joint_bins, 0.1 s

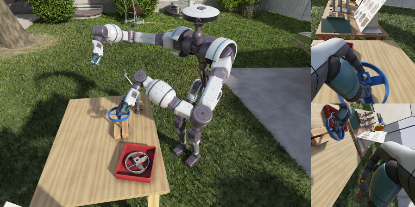R joints 102 66 -62 102 94 -57 -50, 779 -326 1241, 57 -9 -82, 27 96 9, 5, tips 25 39 133, 28 72 136, 9 56 78. L joints 81 25 -65 110 13 -107 134, 779 7 1056, 56 -31 -77, -47 -88 1, 17, tips 22 -32 153, 23 -83 154, 9 -56 79. Torso joints 491. Base. Camera 1174 859 1786, -51 -63 -59, -78 62 1

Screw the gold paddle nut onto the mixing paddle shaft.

128 122 129 122 141 121 112 0 128 128 128 128 128 128 128 128 128 131 130 131 131 131 125 126 41 128 130 128 128 126 128 128 128 128 127 128 128 128
